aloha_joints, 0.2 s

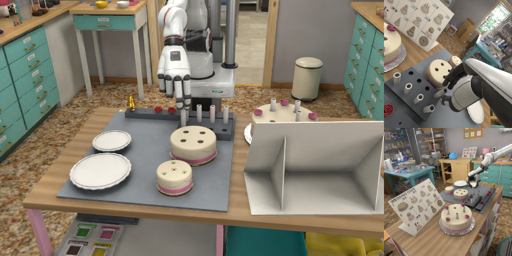R joints 5 4 114 11 33 -38, 626 5 142, -1 0 -100, 99 17 -1, 28, tips 21 42 176, 34 91 178, 9 91 178, -14 57 94, -30 56 84. Torso joints 460. Base. Camera 1763 181 694, -86 -11 -50, -12 99 -2
[0.091, 0.061, 1.993, 0.192, 0.571, -0.657, 0.20, 0.021, 0.042, 0.176, 0.034, 0.091, 0.178, 0.009, 0.091, 0.178, -0.014, 0.057, 0.094, -0.030, 0.056, 0.084, 0.460, 0.000, 0.000, 0.000]

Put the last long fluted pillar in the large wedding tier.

[0.091, 0.073, 2.018, 0.235, 0.526, -0.678, 0.20, 0.021, 0.042, 0.176, 0.034, 0.091, 0.178, 0.009, 0.091, 0.178, -0.014, 0.057, 0.094, -0.030, 0.056, 0.084, 0.460, 0.000, 0.000, 0.000]
